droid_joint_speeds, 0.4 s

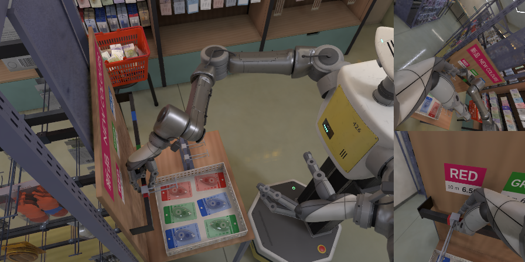R joints 77 39 -64 92 53 -56 87, 784 18 403, 6 51 -86, 100 -3 6, 6, tips 16 35 134, 17 66 136, 7 48 68, -11 46 60. L joints 49 67 14 126 -89 82 -56, 457 184 672, 22 -96 -18, -88 -28 38, 104, tips 9 10 133, 25 -112 135, 6 -113 135, -11 -113 131. Torso joints 831. Camera 712 420 1252, -13 -55 -82, -97 24 0

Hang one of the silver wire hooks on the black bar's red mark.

[-0.03, -0.02, -0.01, -0.01, -0.04, 0.02, 0.01, 1.00, 0.000, 0.000, 0.000, 0.000, 0.000, 0.000, 0.000, 0.000, 0.000, 0.000, 0.000, 0.000, 0.00, 0.00, 0.00, 0.00, 0.00, 0.00, 0.00, 0.00, 0.000, 0.000, 0.000, 0.000, 0.000, 0.000, 0.000, 0.000, 0.000, 0.000, 0.000, 0.000, 0.000]
